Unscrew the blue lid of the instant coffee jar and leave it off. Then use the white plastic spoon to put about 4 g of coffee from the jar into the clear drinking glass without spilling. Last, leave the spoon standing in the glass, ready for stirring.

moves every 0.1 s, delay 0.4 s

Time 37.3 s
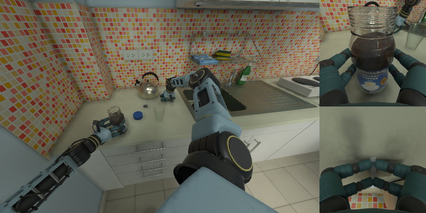C538 R518625431490591540403500475002t519492609i519510609m481506608r481493608e550543344 L443607353536517592593500464071t519543631i519456631m481460631r481539631e416577228

R507500469497500499500
R506500478
R504500487
Rt500502499i500496498m500498499r500502499
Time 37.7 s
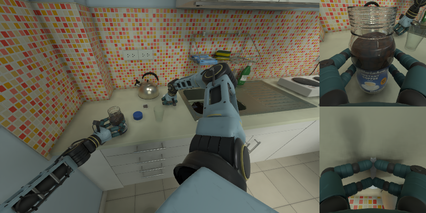C538 R521626419490592538403500475002t519492609i519510609m481506608r481493608e559537339 L443607353536517592593500464071t519543631i519456631m481460631r481539631e416577229

hold
Rt500501499i500497498r500501499
Rt500502499r500502499
Ri500496498
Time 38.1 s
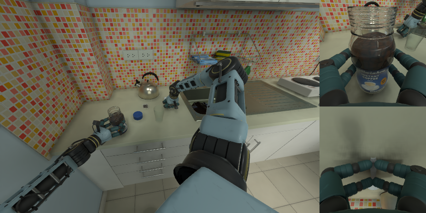C538 R522626414490593537403500475002t519492609i519510609m481506608r481493608e561533338 L443607353536517592593500464071t519543631i519456631m481460631r481539631e416577229

Rt500501499i500498499m500499499r500501499
Rt500500501i500500501m500501500r500500499
Rt500498500i500502500m500502500r500498500
Rt500495500i500505500m500504500r500496500
Rt500489500i500512500m500511500r500489500
Rt500487500i500513500m500511501r500489501
Rt500489500i500512500
Rt500493500i500509500
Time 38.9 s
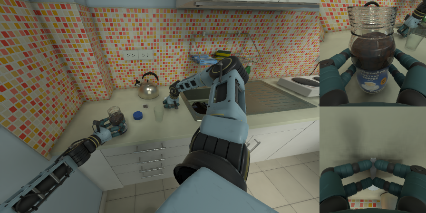C538 R523626414490593536403500475004t519491609i519511609m481508608r481492608e561533338 L443607353536517592593500464071t519543631i519456631m481460631r481539631e416577229

Rt500496500m500502500r500498500
Rt500499500i500500499m500500499r500500499
Rt500503500i500497500m500498499r500502499
Rm500498499
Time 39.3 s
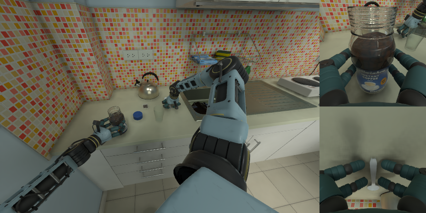C538 R522626414490593536403500475032t519477609i519524609m481519609r481481609e561533338 L443607353536517592593500464071t519543631i519456631m481460631r481539631e416577229

Ri500497500
Rm500499499
Rt500501500
Rt500501501i500499501m500503501r500498501
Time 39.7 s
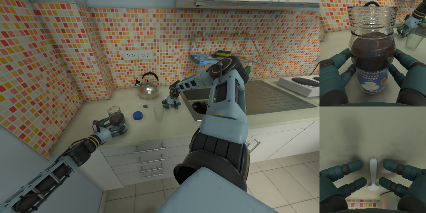C538 R522626414490593536403500475027t519479608i519522608m481518608r481482608e560533338 L443607353536517592593500464071t519543631i519456631m481460631r481539631e416577229

R500499498498500500500t500501501
R500499499495500499500t500501501r500498501
R500500499491500497500
R501501500486500496500
R502501499482501495500
R503501499479501495500
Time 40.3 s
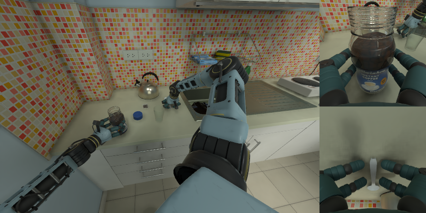C538 R522626414491594534403500475025t519480609i519521609m481520609r481481609e561534338 L443607353536517592593500464071t519543631i519456631m481460631r481539631e416577229

R501501497480501495500
R499501497484500497500
R497501496490499498500
R498500497495499499500
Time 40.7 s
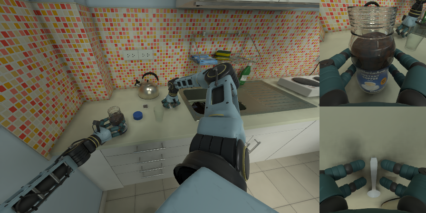C538 R523627414497599512403501476024t519480609i519520609m481520609r481481609e556541342 L443607353536517592593500464071t519543631i519456631m481460631r481539631e416577228

hold
hold
hold
hold
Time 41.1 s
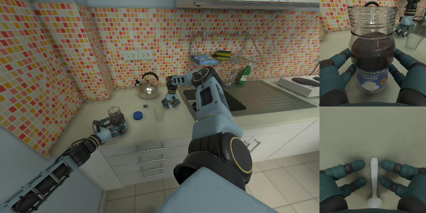C538 R523627413500600500403500475024t519480609i519520609m481520609r481481609e547544345 L443607353536517592593500464071t519543631i519456631m481460631r481539631e416577228

R499500500
R498501501
R498503501
R499503500
hold
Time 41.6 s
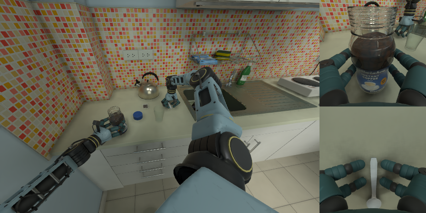C538 R523627413500600500403500475024t519480609i519520609m481520609r481481609e546544345 L443607353536517592593500464071t519543631i519456631m481460631r481539631e416577228

Rr500499500
Rt500499500
hold
hold
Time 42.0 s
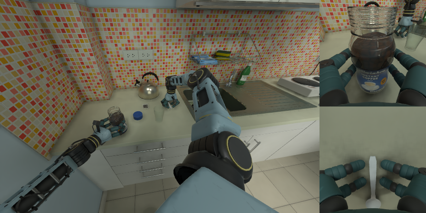C538 R522628414500600500403500475024t519480609i519520609m481520609r481481609e544545346 L443607353536517592593500464071t519543631i519456631m481460631r481539631e416577229

Rt500505500i500495500m500495500r500504500
hold
Rr500505500
Rt500504501i500496501m500496501r500504501
Rt500504501i500496501m500496501r500504501
Rt500505501i500496501m500496501r500504501
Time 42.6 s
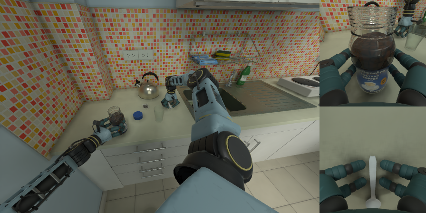C538 R522628414500600500403500475017t519484609i519517609m481517608r481483608e544545346 L443607353536517592593500464071t519543631i519456631m481460631r481539631e416577229

Rt500505500i500495500m500495500r500505500
Rt500501500i500495500m500497500r500505500
Rt500501499i500498499m500498499r500501499
Rt500502498i500497497m500496497r500503497
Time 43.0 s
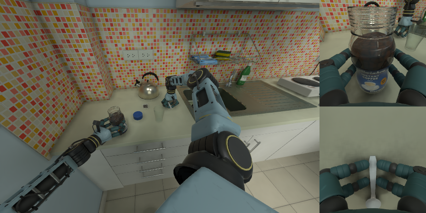C538 R522628414500600500403500475008t519489609i519513609m481512609r481487609e544545346 L443607353536517592593500464071t519543631i519456631m481460631r481539631e416577229

hold
hold
Ri500498499
hold
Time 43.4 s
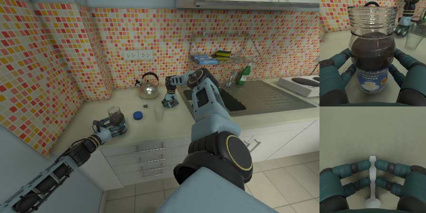C538 R522628414500600500403500475005t519490609i519511609m481511609r481489609e544545346 L443607353536517592593500464071t519543631i519456631m481460631r481539631e416577229

hold
R501497498 L500495498
R501491498 L500490498
R501477498 L499481499501499503500
R500462495501499500500i500499500 L499475498501497507500
R501450486500496500500 L498476498502494513500
R501444476500491499500m500496497 L498482498503492517500
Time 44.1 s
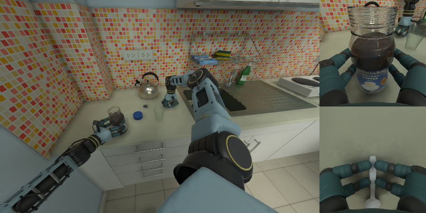C539 R522628414500600500403500475003t519491608i519510608m481511609r481489609e545545345 L443606353536517592593500464071t519543631i519456631m481460631r481539631e416576228

R501444466499486498500e537480482 L498487498505490522500
R501446457499481497500r500504497e539484481 L497489499506489524500
R500451451498478497500e537485478 L497489500508488526500
R499456448498476497500 L497488500509489526500
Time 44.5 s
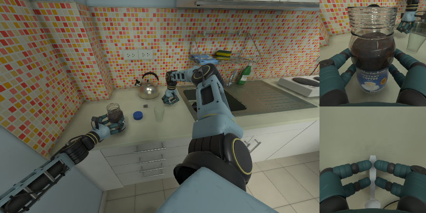C539 R522616412500600500404500472003t519491608i519510608m481511609r481489609e552538342 L443600353530519593594510468071t519543631i519456631m481460631r481539631e413572227

R499462447497475496500 L498486500510489526500i500556478m500554476
R499468446497475496500 L498485500511489526500
R499473446497474496500 L499483500512490526500
R497476446497473497500 L500483500512490527500e514515504
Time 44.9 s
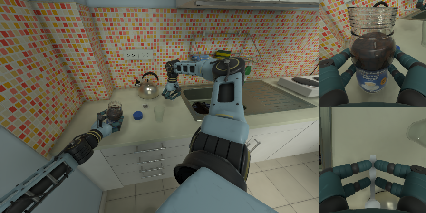C539 R522598399502600500412502452003t519491608i519510608m481511608r481489608e565531334 L441597353512518598591538482071t519543631i519456631m481460631r481539631e414577226

R496478446496472497500 L501482499512491527500e513512505
R494479447496472497500t500500501 L502481499513491526500e512509506
R492479448496472497500 L503480498513492526500
R490479449496472497500 L504479498514492526500
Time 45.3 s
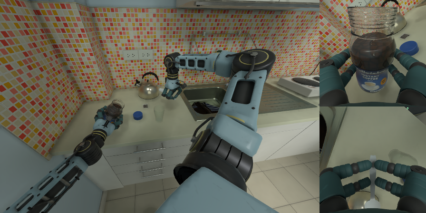C538 R521587379507600500433505426003t519491608i519510608m481511608r481489608e572524326 L440591354494505600573569501071t519543631i519456631m481460631r481539631e418584227

R488479450496472497500t500501498i500498498m500497498r500503498 L505479499514494526500
R486482453496473498500 L507479499515495525500e510499509
R485492464496479499500t500501499 L508480499514497525500e507494510
R484503475497486499500i500499499 L510481499513498524500e506492510
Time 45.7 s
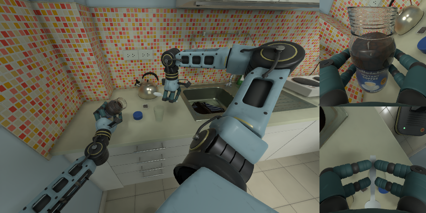C538 R518579362511599500461504408003t519491609i519510608m481511608r481489608e576520319 L440584355485487598547586519071t519543631i519456631m481460631r481539631e422587228

R487510487 L513484498511499522500e505492509
R490510494498497500500 L516487498509499521500
R495507497 L518490497506499519500
L519493496504500517500t500460489i500559476m500556474r500445474
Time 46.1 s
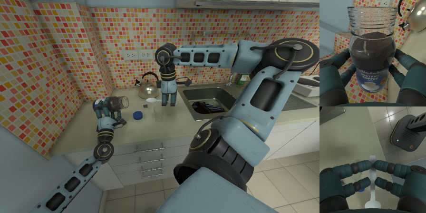C538 R513576350513599500486502401003t519491608i519510607m481511608r481489608e576520319 L442578355487467593519592535071t519543631i519456631m481460631r481539631e424586231

L516495496502500513500
L512497497501500509500
L507498498501500505500
hold
